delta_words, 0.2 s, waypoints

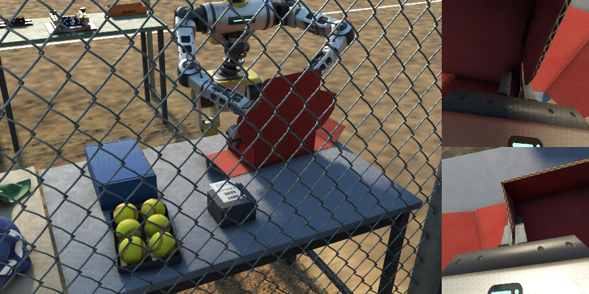R 61 884 1647, -24 88 41, 86 0 51, 2. L 330 892 1733, 10 98 -17, 86 0 51, 16. Base. Camera 926, 0 47 88, 100 0 0

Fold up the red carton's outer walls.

R left 2 down 5 away 1 tipaway 1 tipleft 1 close 2 L right 1 up 9 away 1 tipaway 2 cw 1 tipleft 1
